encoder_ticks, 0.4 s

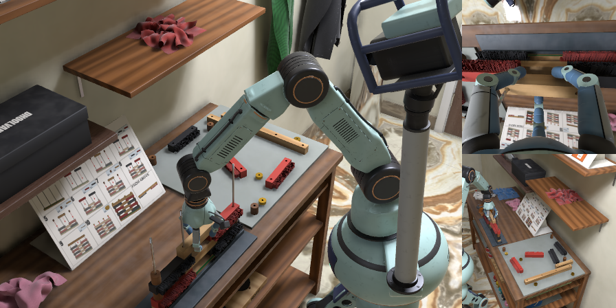R joints -16 24 107 -11 45 -6, 440 106 152, -1 -11 -99, 87 50 -6, 50, tips 0 -33 146, 28 16 147, -30 17 147. Torso joints 285. Base. Camera 220 1181 1289, 10 -78 -61, -99 -12 -1
1862,2320,3267,1921,2559,1984,50,0,-33,146,28,16,147,-30,17,147,285,0,0,2048

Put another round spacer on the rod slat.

1861,2289,3256,1929,2600,1974,51,0,-33,146,28,17,147,-30,16,147,285,0,0,2048
